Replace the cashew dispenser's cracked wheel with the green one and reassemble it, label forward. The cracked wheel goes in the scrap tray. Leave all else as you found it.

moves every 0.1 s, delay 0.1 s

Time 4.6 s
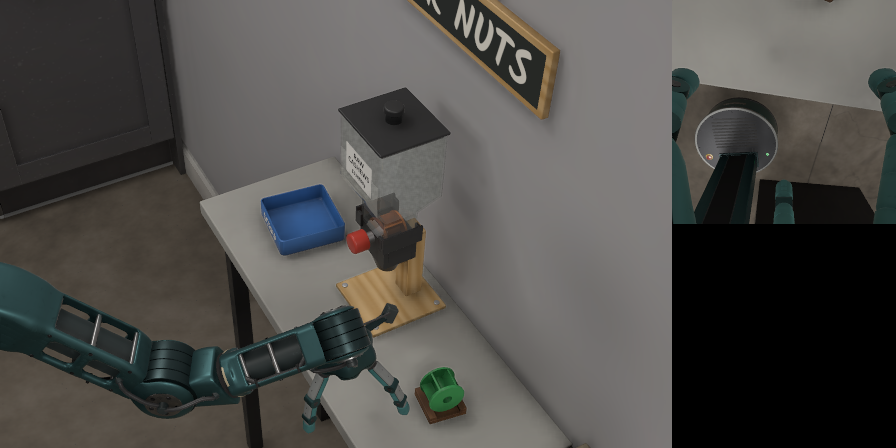C543 R506806480512599502513500401148t500416653i573542653m427542653e441773462

hold
B505500500
B518500500
B533500500
B541500500
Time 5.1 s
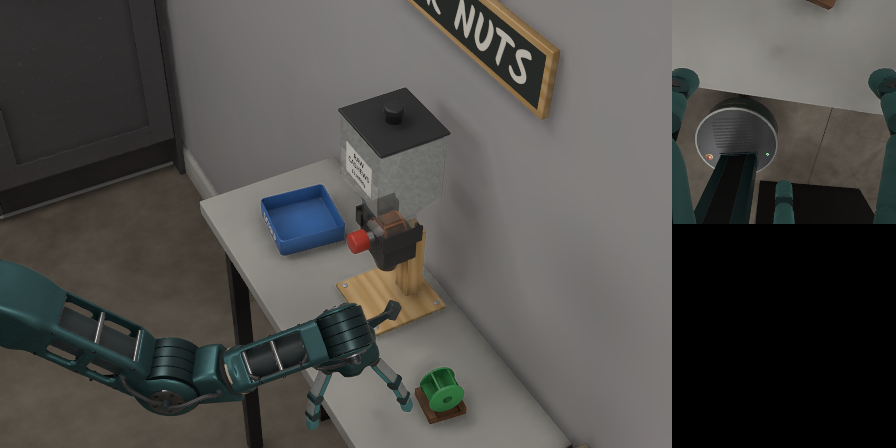C543 R509805482512599502513500401148t500416653i573542653m427542653e443773464

B538500500
B524500500
hold
hold
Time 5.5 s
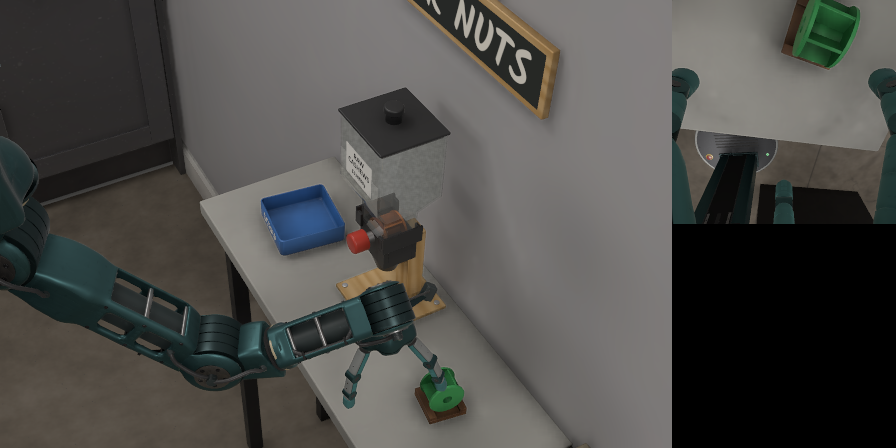C543 R522808492511599501513500401148t500416653i573542653m427542653e455773473

hold
hold
hold
hold
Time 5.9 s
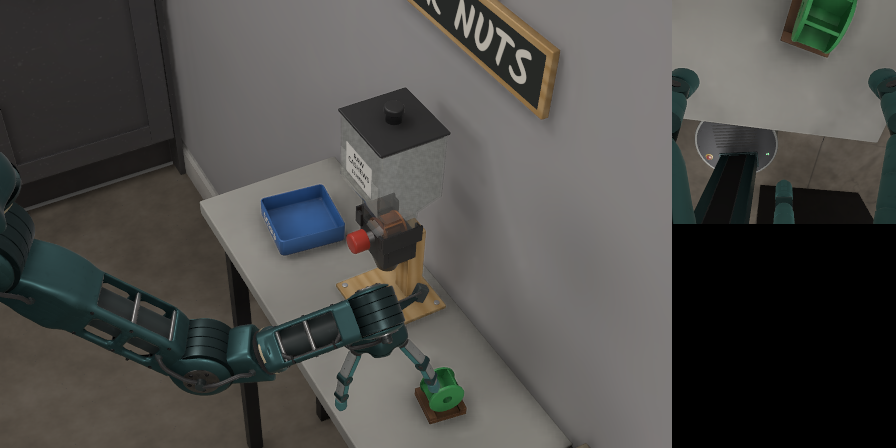C543 R519806490512599502513500401148t500416653i573542653m427542653e454773472

hold
hold
hold
hold
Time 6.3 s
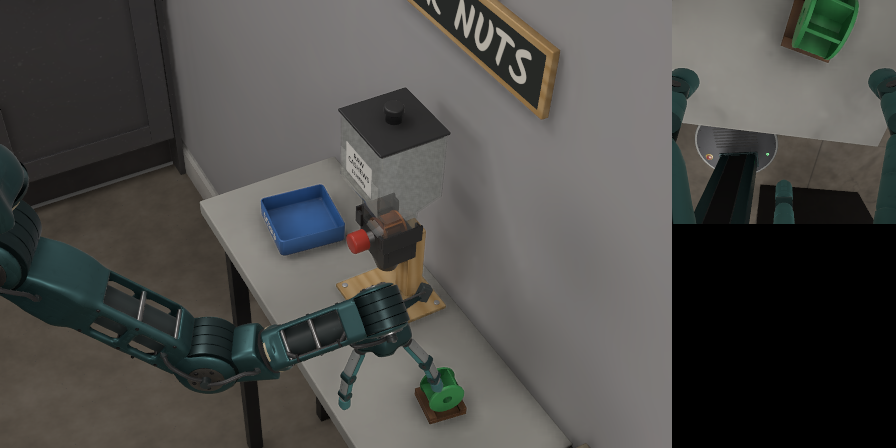C543 R520806490512599502513500401148t500416653i573542653m427542653e454773473

R497495505502500498500
R493488510504501495500
R487479514506502491500
R482472518508502488500
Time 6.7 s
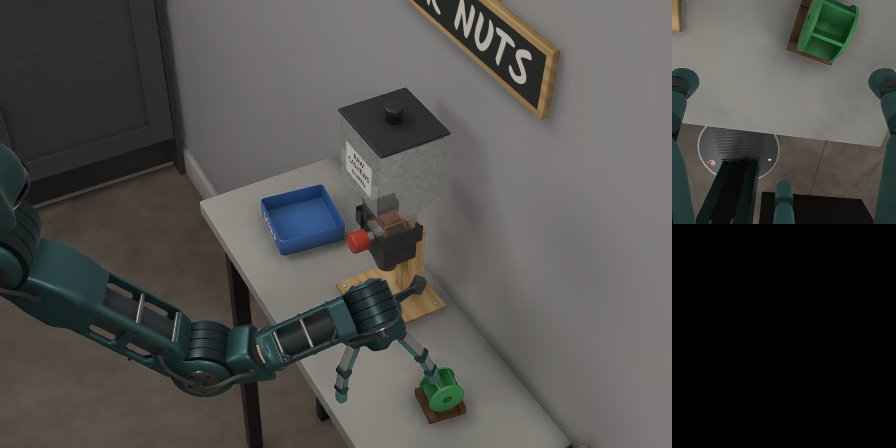C543 R518803493517598505512503401148t500416653i573542653m427542653e452775473

R479468521510501487500
R479468523510501486500
R481468523510502486500
R482467524510502486500
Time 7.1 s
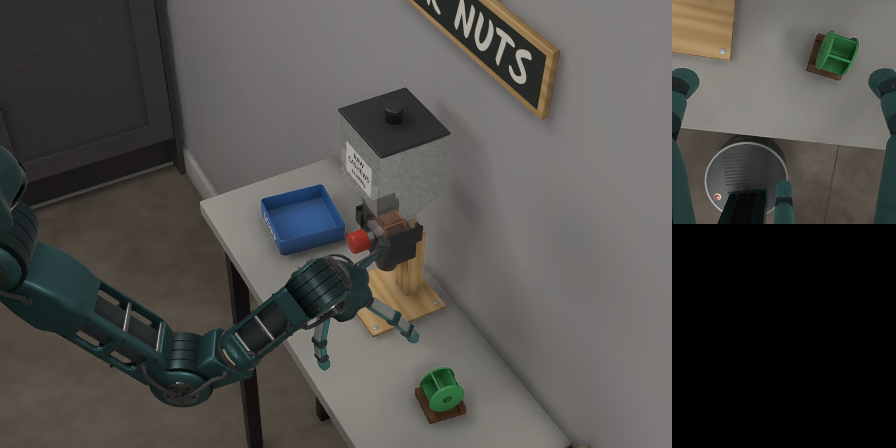C543 R510789502536592517512514402148t500416653i573542653m427542653e444783474

R482467524511502486500
R483467525511502486500
R486467526510502486500
R489467528510502486500
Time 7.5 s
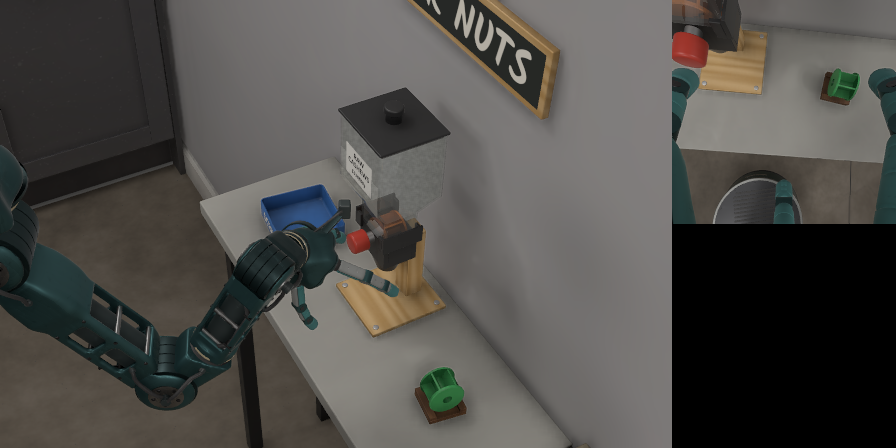C543 R504775513555579529513526404148t500416653i573542653m427542653e437788476

R491468529510502486500
R492468530510501486500
R494467530511502485500
R494468530511502485500
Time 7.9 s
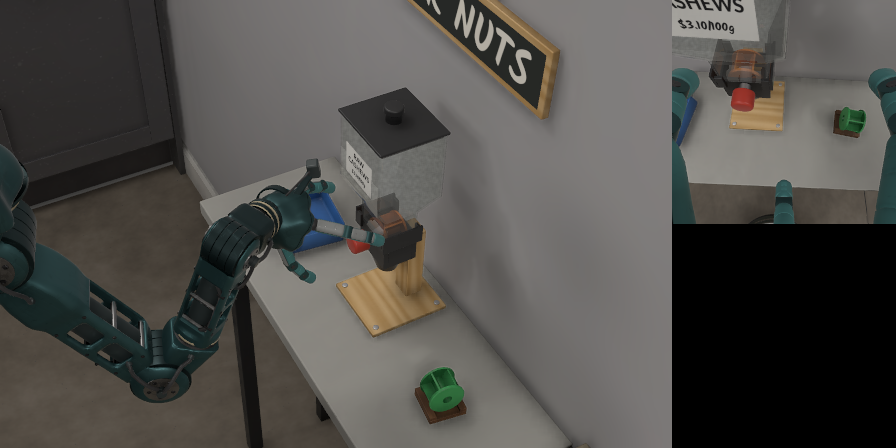C543 R501761525570561537517536408148t500416653i573542653m427542653e434790481

R494469529510502486500
R495471527509501487500
R497477522507501489500
R498484516505501492500
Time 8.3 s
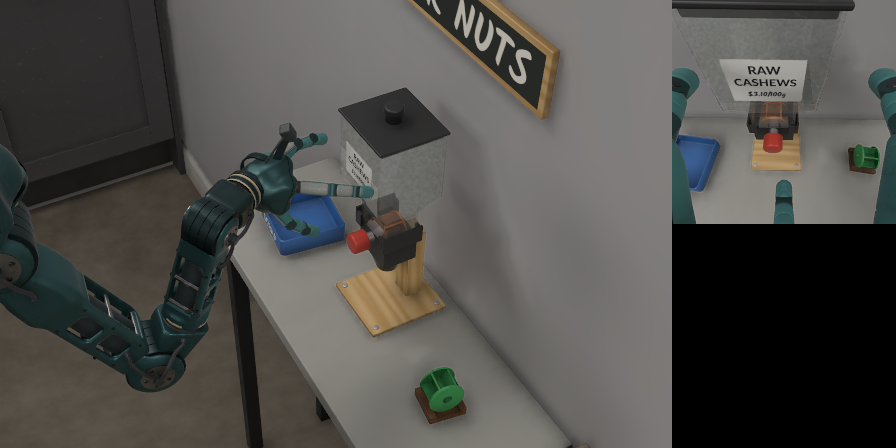C543 R499747537581541542522545414148t500416653i573542653m427542653e430791487

R498491508503501496500
hold
R500500500
hold
hold
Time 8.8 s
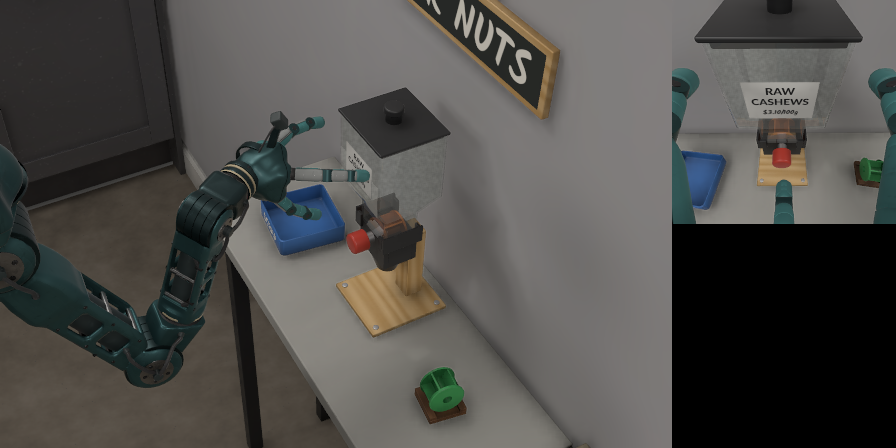C543 R498744540584535542524547415148t500416653i573542653m427542653e428792490

Rt500496498i504502498m496502498
Rt500488493i511506494m489506494
Rt500481487i517510488m483510488
Rt500480486i518510487m482510487
Rt500487489
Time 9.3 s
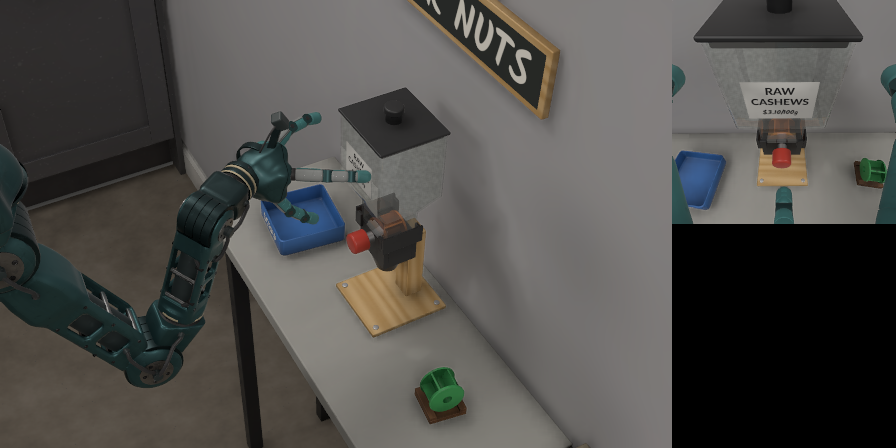C543 R498744540583535543524547415148t500404646i582547647m418547647e428792489

Rt500495495
hold
hold
R506501505t500505504i498499501m502499501
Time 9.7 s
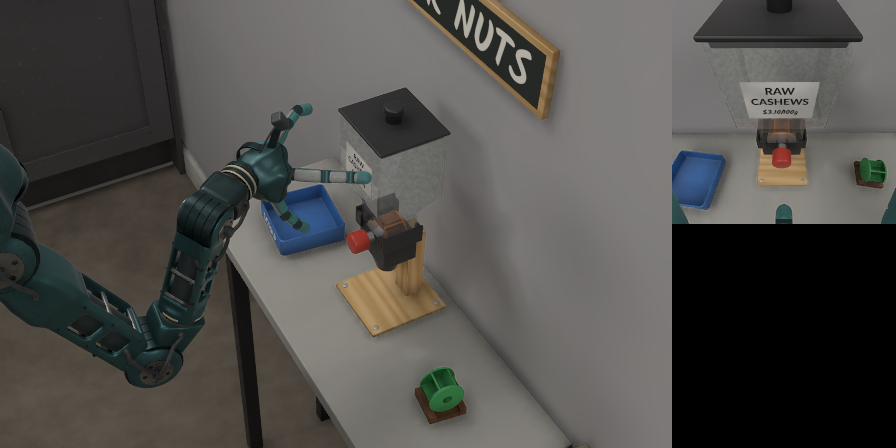C543 R498744540583535543524547415148t500392635i594554638m406554638e428792489

R513502510500499500500t500506505i492496504m508496504
R518503513i491495506m509495506
R520504512t500503503i496498502m504498502
R517504509t500503503i497498503m503498503
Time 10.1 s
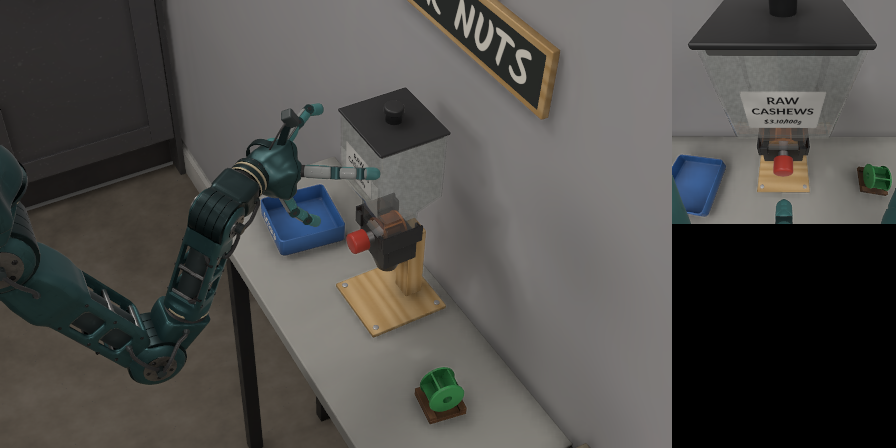C543 R503745544583535543524547415148t500397640i588551642m412551642e430790491

R513503506t500504503
R507501503t500502501i495497503m505497503
Rt500510504i485491507m515491507
Rt500501501i500500499m500500499
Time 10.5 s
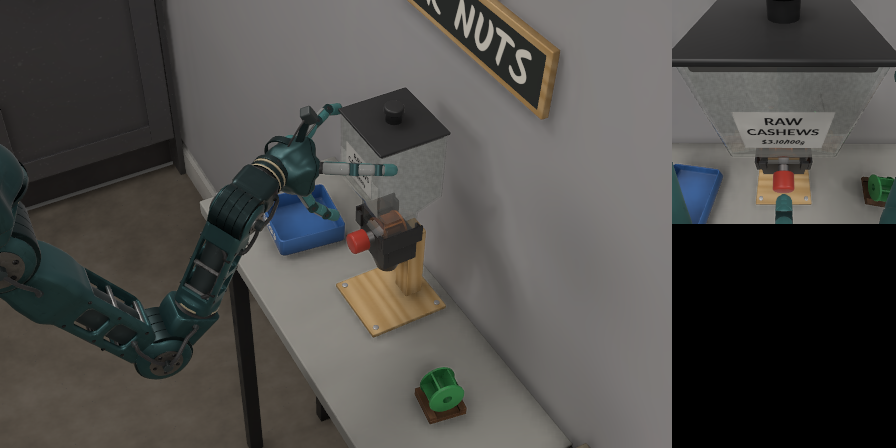C543 R509746547583535543524547415148t500401643i584549644m416549644e432789492

hold
Rt500497500i504502499m496502499
Rt500505504i495497505m505497505
Rt500512507i492495506m508495506
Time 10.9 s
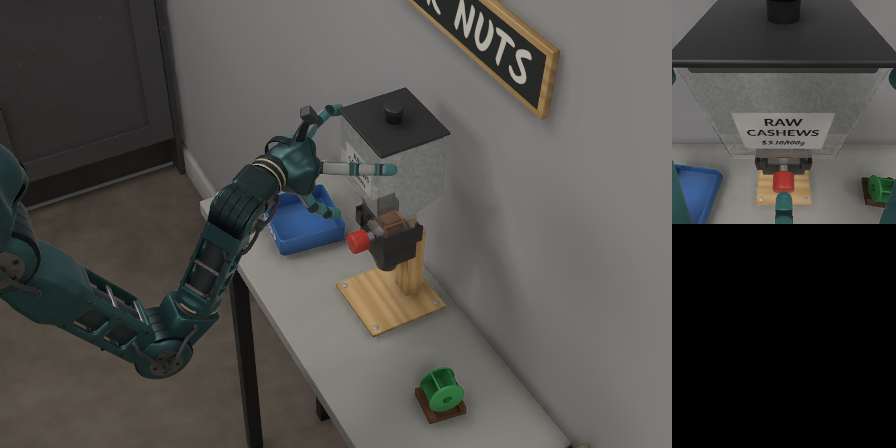C543 R509746547583535543525547415148t500403644i583548645m417548645e432789492

Rt500514507i490494506m510494506
Rt500510504i490494503m510494503
Rt500502500i492495502m508495502
Rt500493497i503502499m509495501
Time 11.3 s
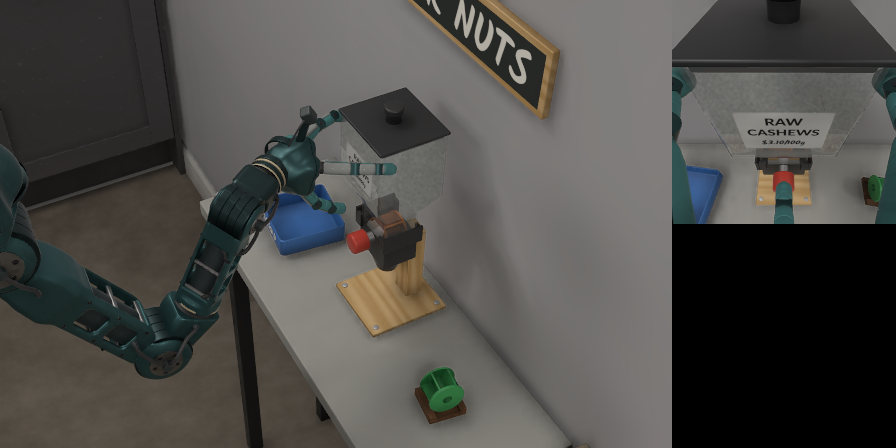C543 R509746547583535543525547415148t500415651i574543651m428542652e432789492

Rm511494500
Rm510494500
Ri502501499m510494500
Rm510494500
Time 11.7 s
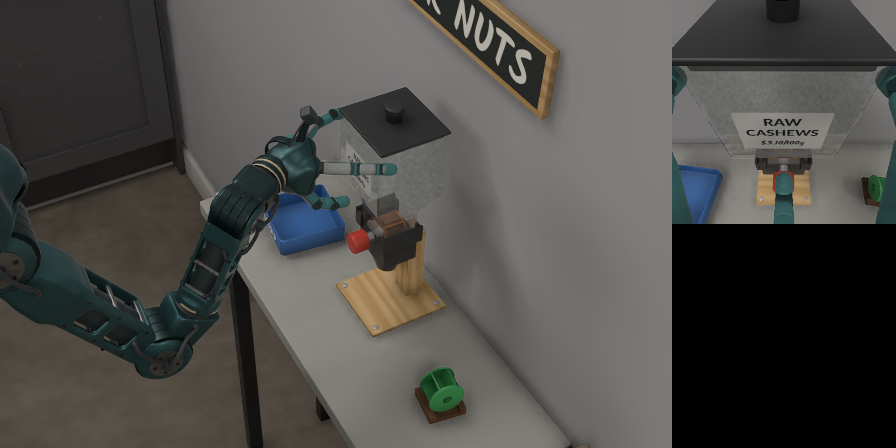C543 R509746547583535543525547415148t500408649i577544650m441534652e432789492

Rm510494500
Rm510494500
Rm510494500
Rm510494500
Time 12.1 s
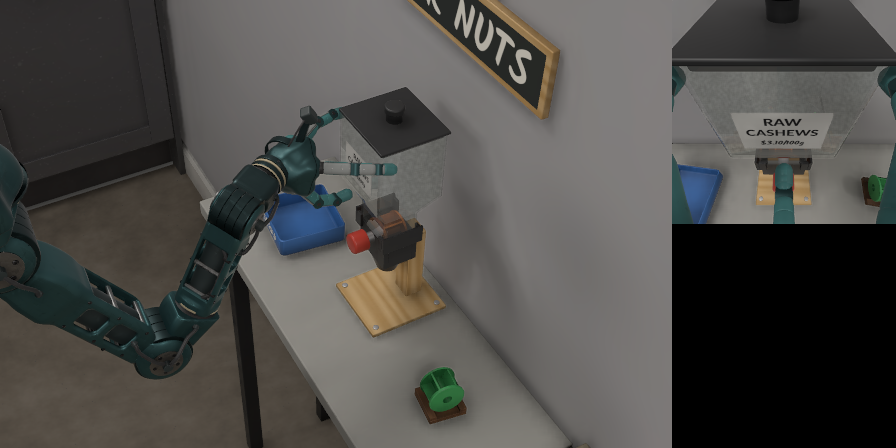C543 R509746547583535543525547415141t500408648i577545649m453527652e432789492

Rm510494500
Rt500515506i494497503m504498500
Rt500524507i483490507m511494498
Rt500509503i497498502m503498500
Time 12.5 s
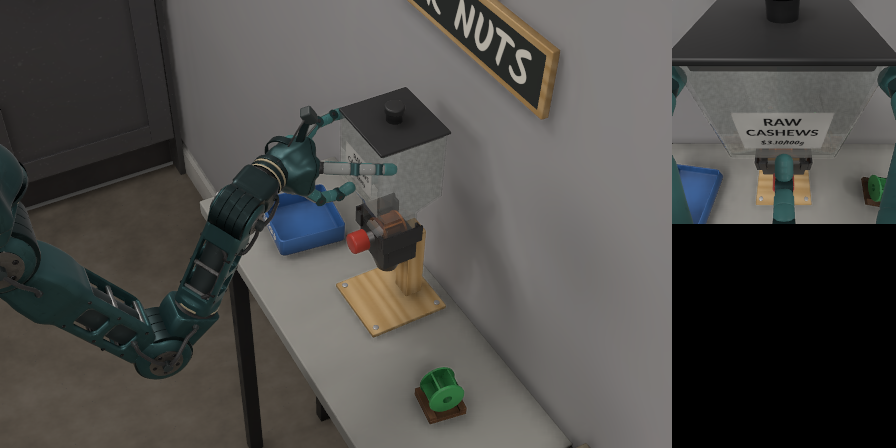C543 R509746547583535543525547415130t500411650i577544650m463521653e432789492

Rt500508502i495497502m505497499
Rt500515503i484491505m510494497
Rt500524505i474485507m519489493
Ri474485507
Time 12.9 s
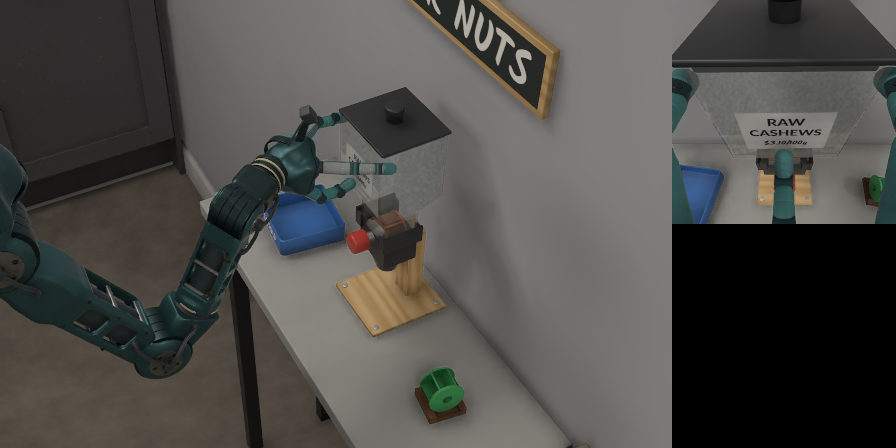C543 R508746547583535544525547415119t500417652i575543651m471517651e432789492

Rm509495497
Ri475486506m502499499
R501501500i475486507m500500501
hold
R501500500
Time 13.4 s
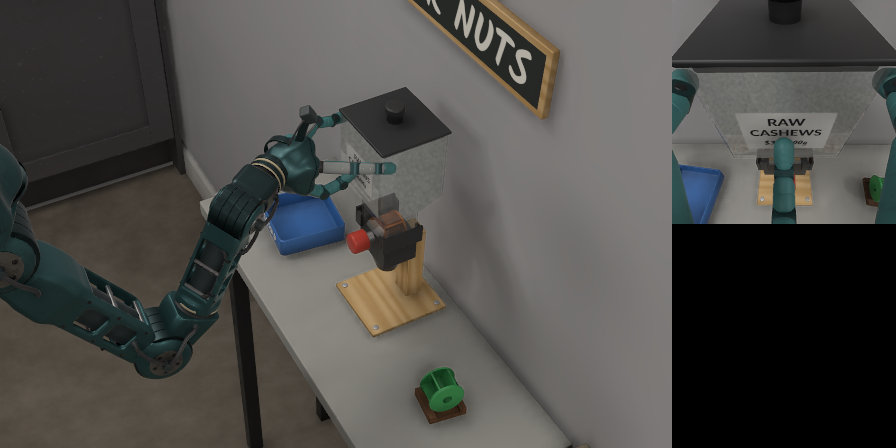C543 R508746547583535544525547415108t500416651i574543651m485508646e432789492

R501493499
R501484499
R502474495t500524505i475487507
R502469487i475487507
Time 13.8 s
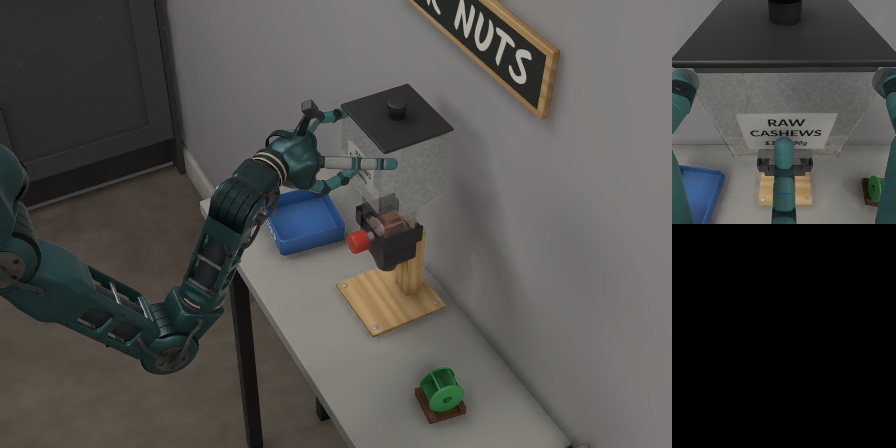C543 R509743547583536544524547415107t500416651i574543651m485509647e434788493

R505472469500501498500i475487506m500500499
R510481454i475487507
R516493448501500498500i474487507
R521503449501500498500i474487507m500501501
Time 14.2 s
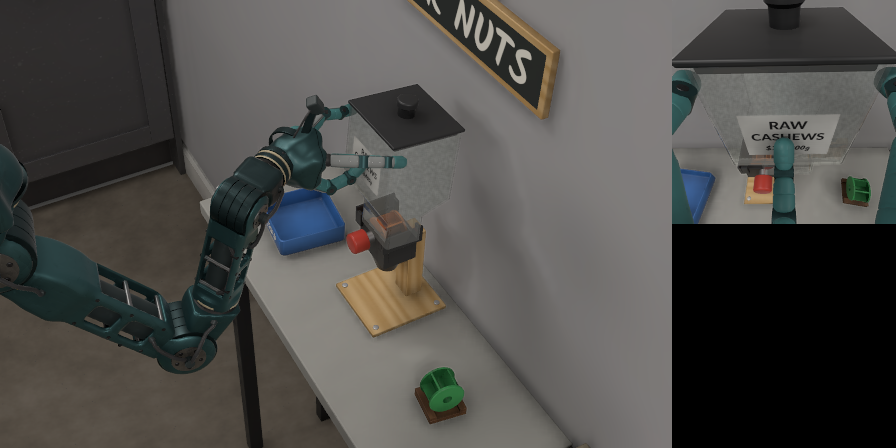C543 R512733533583535543524547415107t500418652i575543651m485508645e443782489

R525515454i474487507m500501501
R526523460501501498500i474487507m500501501
R527528464i474487507m500501501
R528530465501501498500i474487507m500502501
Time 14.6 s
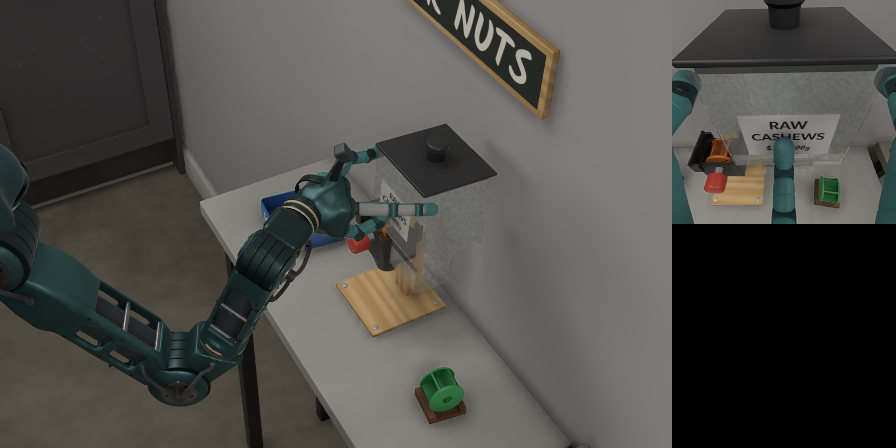C543 R523741515584533543525548416107t500418652i575544651m485508646e443784475

R529530464t501522504i473487507m500502501
R529531464501501498500t501522504i473487507m500502501
R529530465t501522504i473488507m500502501
R529531465500500498500t501521504i473488507m500503501
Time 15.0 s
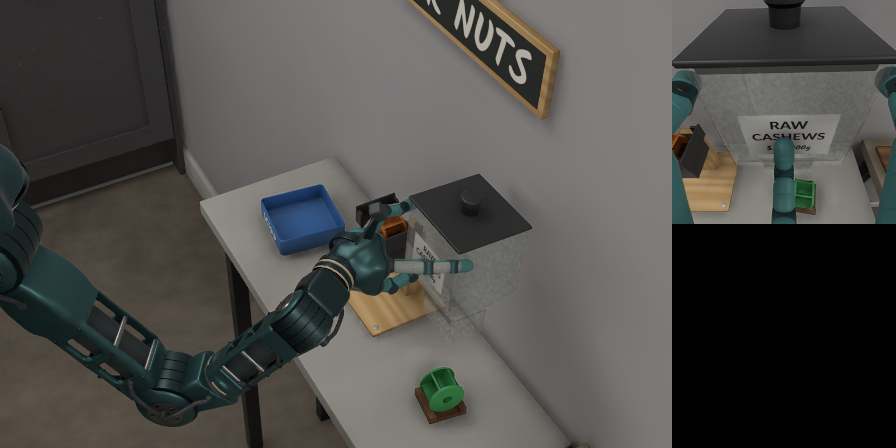C543 R535754500585531543525548416107t500419652i576544650m485508646e440786467

R528530465500500498500t501521504i473488507m500503501
R528530465t501521504i473488507m500503501
R528530465501501498500t501521504i473488507m501503501
R528531466t501520504i472488507m501504501
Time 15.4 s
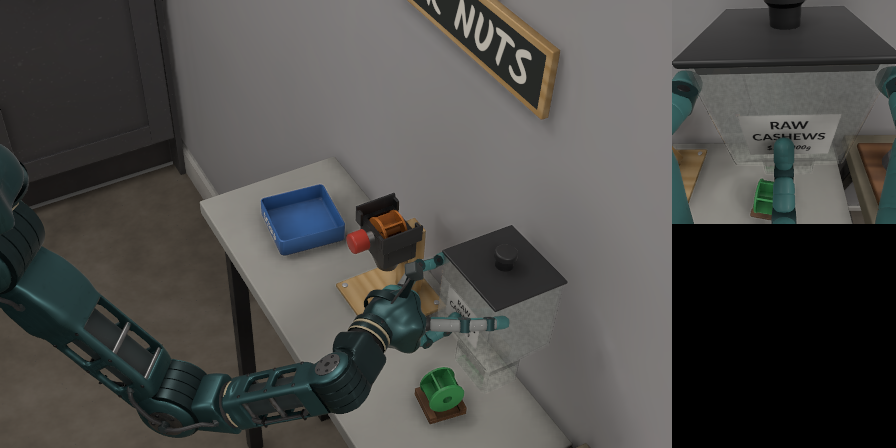C543 R547767485585530544526548416107t500419652i576544650m485509646e443783461

R523535471t501520504i472488507m501504501
R518537478t501520504i472488507m501504501
R510534488500500499500t501520504i472489507m501505501
R504525495t501520504i472489507m501505501
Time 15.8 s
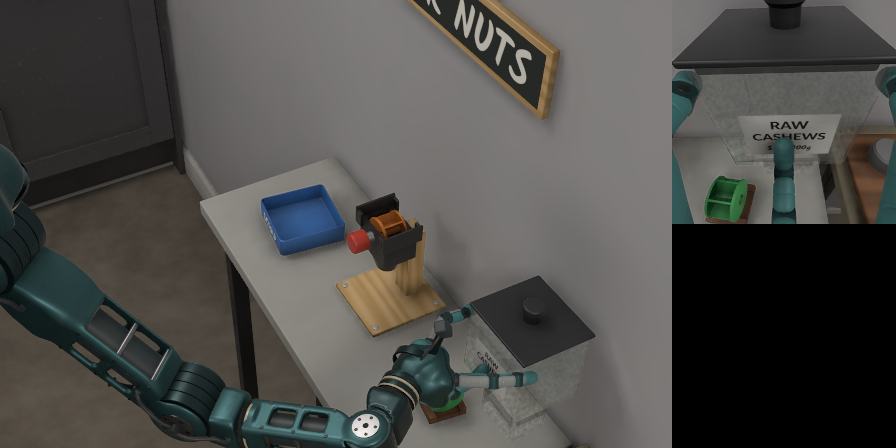C543 R557782474585529543526549417107t500419652i576544650m485509646e448777455

R500513499t501520504i472489507m501505501
R498504500t501520504i472489507m501506501
Rt501520504i472489507m501506501
R499499500t501519504i471489507m501506501
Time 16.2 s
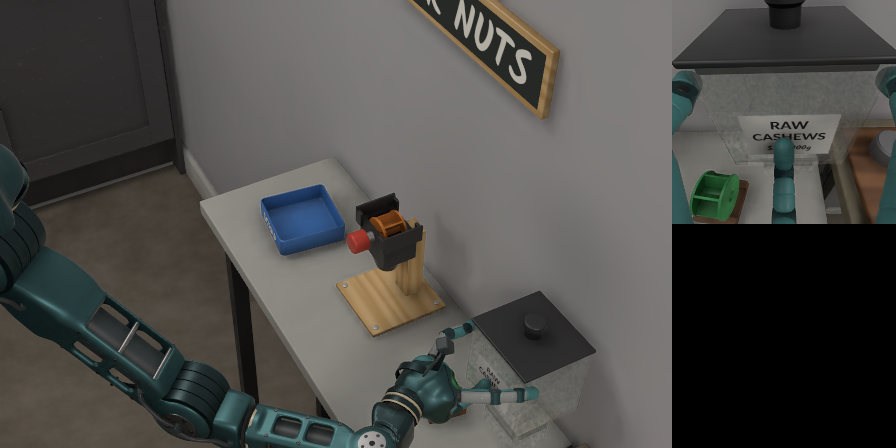C543 R557788473585529543526548416107t500419652i576544650m485509646e450775454

Rt501519504i471489507m501506501
Rt501519504i471489507m502506502
Rt501519504i471490507m502506502
Rt501518504i471490507m502507502
Rt501518504i471490507m501507501
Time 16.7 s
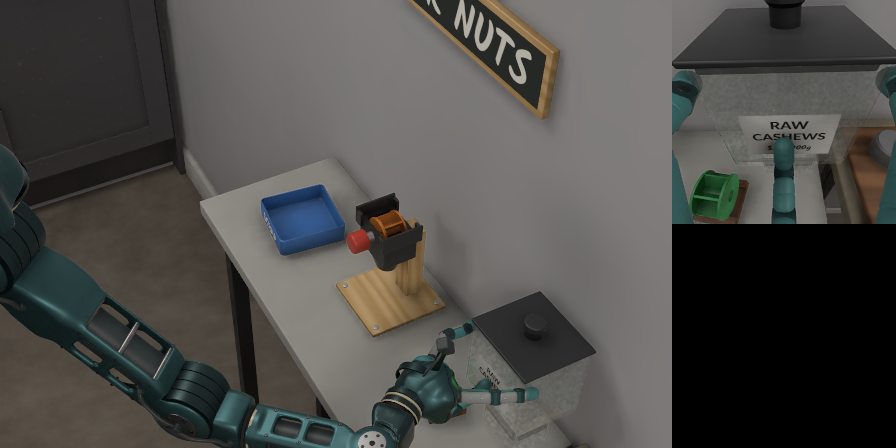C543 R557788473585529543526548416107t500419652i576544650m485508646e450775454

R498498500t501518504i471490507m502507501
Rt501518504i471490507m502507501
R499498500t501518504i471490507m502507501
Rt501517504i471490507m502508501
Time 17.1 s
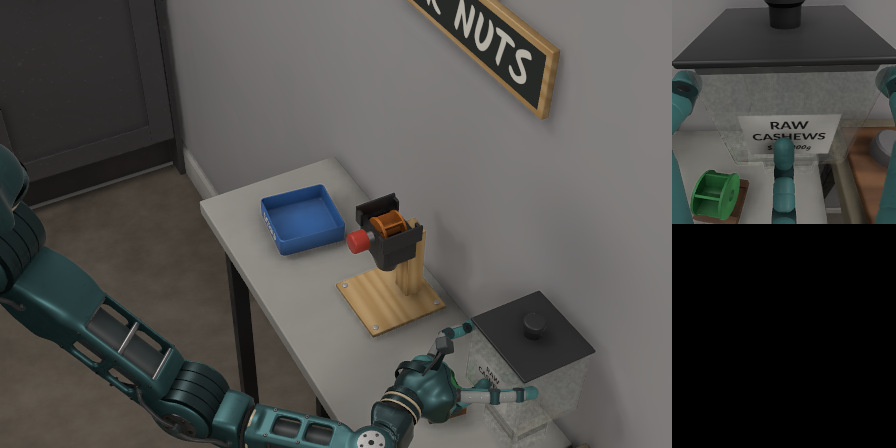C543 R557787473585529543526548416107t500419652i576544650m485509646e450775454

Rt501517504i471490507m502508501
R499502501501500499500t501517504i471490507m502508502
R499508501502499498500t501517504i471490507m502508502
R499511502t502517504i471490507m502508502
R499509501502500499500t502517504i471491507m502508501
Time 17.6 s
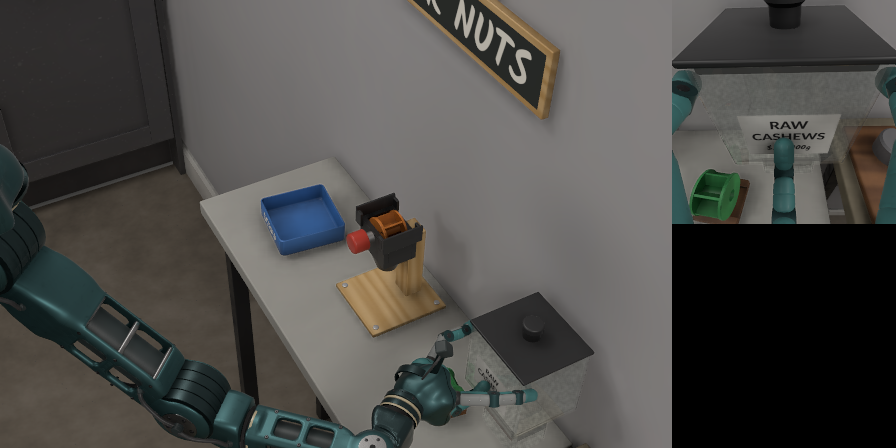C543 R557790473585528544527549417108t500418652i576544650m485509646e450775454

R499506501t502516504i471491507m502508501
R499505500t502516504i471491507m502508501
R499503500t502516504i471491507m502508502
Rt502516504i471491507m502508502
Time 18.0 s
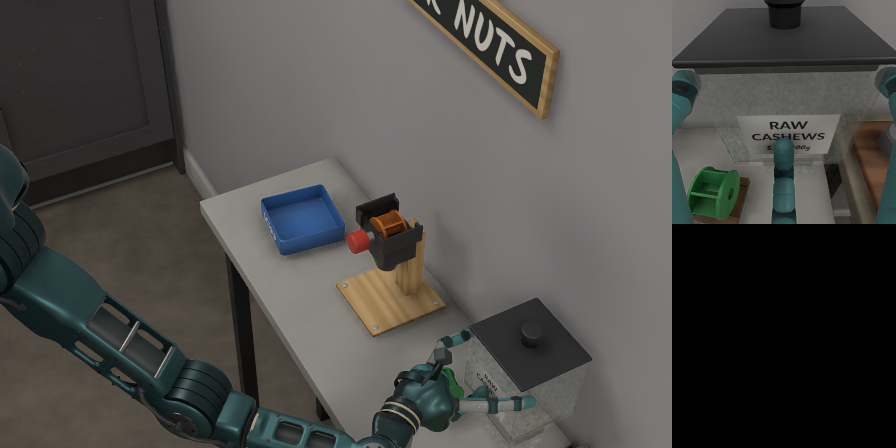C543 R557793474585528544527550418108t500418652i575544650m485509646e451774454

Rt502516504i471491507m502508502
Rt502516504i471491507m503508501
Rt502516504i470491507m503508501
R500499500500500500500t501508503i485496505m501503501
Rt500501500i500500501m501500500
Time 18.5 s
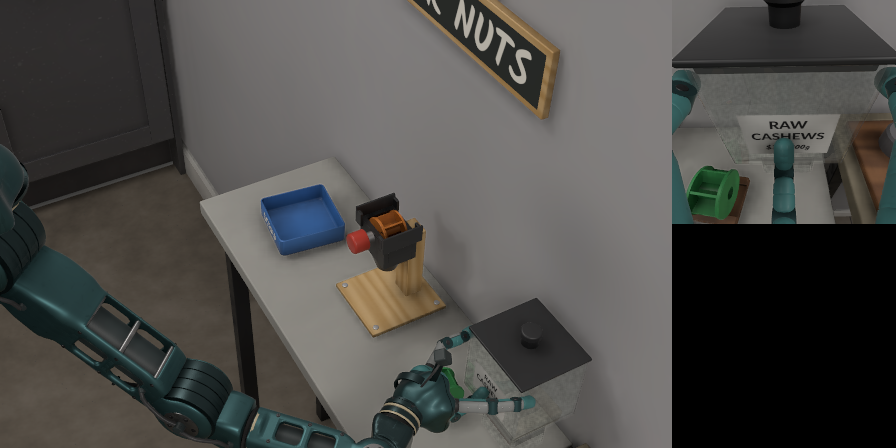C543 R557793474585527544527550418108t500417651i575543650m485509646e451774454

Rt500499500i501501500m499500500
Rt500499500i501501499m498501500
Rt500499500i501500498m497502500
R499500500t500498500i502501498m496502501
